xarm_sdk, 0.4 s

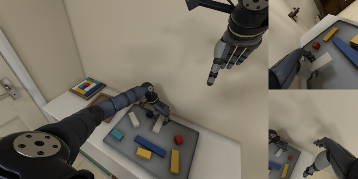R 506 55 1302, 0 0 -100, 100 0 0, 96, tips 15 -12 123, 21 106 124, 4 106 125, -13 107 122, -28 104 102. L 578 207 871, 0 -1 -100, -13 99 -1, 31, tips 15 -24 124, 23 -70 125, 6 -70 125, -10 -41 57, -21 -41 52. Base. Camera 118 52 1492, 62 47 -63, 60 -80 0
right.set_servo_cartesian([505.9, 54.7, 1302.4, -179.9, 0.0, 90.0])
right.set_gripper_position(850)
right.move_thumb(14.9, -12.0, 123.1)
right.move_index(21.1, 105.6, 124.2)
right.move_middle(3.9, 106.3, 125.3)
right.move_ring(-12.5, 106.7, 121.6)
right.move_little(-28.2, 104.4, 102.2)
left.set_servo_cartesian([577.7, 207.1, 870.9, -179.2, 0.0, -172.3])
left.set_gripper_position(276)
left.move_thumb(14.9, -23.7, 124.2)
left.move_index(23.3, -69.8, 125.2)
left.move_middle(6.4, -69.9, 125.2)
left.move_ring(-10.1, -40.5, 56.9)
left.move_little(-21.5, -40.5, 51.9)
base.move(0.0, 0.0, 0.0)

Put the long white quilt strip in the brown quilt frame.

right.set_servo_cartesian([506.0, 54.8, 1302.2, -179.9, 0.0, 90.0])
left.set_servo_cartesian([573.9, 237.4, 882.1, -179.2, 0.0, -154.7])
left.set_gripper_position(145)
left.move_thumb(15.9, -34.3, 122.2)
left.move_index(22.8, -64.5, 124.1)
left.move_middle(6.2, -64.7, 124.0)
left.move_ring(-10.0, -42.4, 56.1)
left.move_little(-21.4, -41.4, 51.0)
